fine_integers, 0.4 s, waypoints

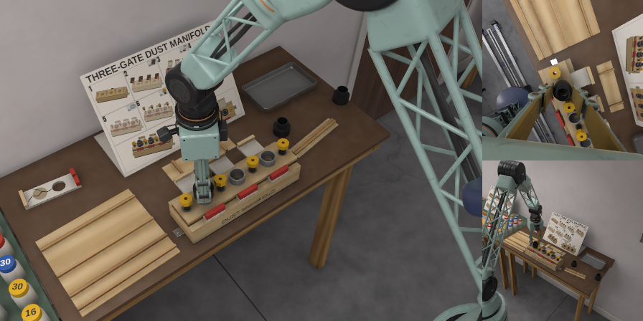R 703 185 137, 0 0 -100, 86 -51 0, 50. Camera 69 573 1117, 50 -40 -77, -61 -79 1
70328,18456,13694,27256,15555,7,4999

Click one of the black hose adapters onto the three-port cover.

70245,18400,13467,27255,15551,20,4116
